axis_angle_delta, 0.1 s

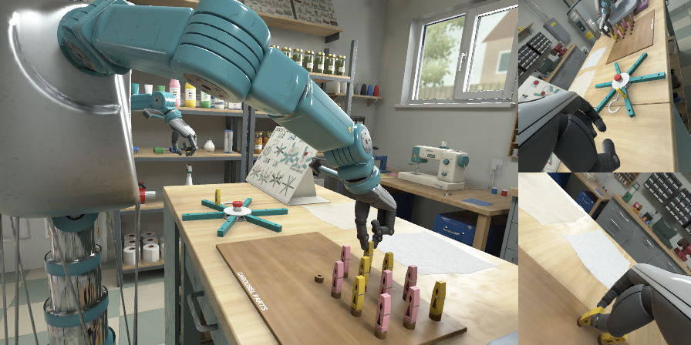R 455 -546 72, -3 1 -100, 97 -25 -3, 1, tips 15 35 124, 16 58 125, 6 43 74. L 377 164 153, 0 0 -100, -50 87 0, 6, tips 17 -31 107, 18 -62 108, 6 -44 74. Base. Camera -95 -855 316, 62 76 -19, 78 -62 5

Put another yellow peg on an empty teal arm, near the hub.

right position: 0.0 0.0 1.1; gripper: 0.0; thumb: 0.2 1.8 -0.6; index: 0.3 -1.6 -0.6; middle: 0.0 0.0 -0.3
left position: 0.0 0.0 0.0; gripper: 0.7; thumb: 0.0 0.0 0.0; index: 0.0 0.0 0.0; middle: 0.0 0.0 0.0
base: 0.0 0.0 0.0
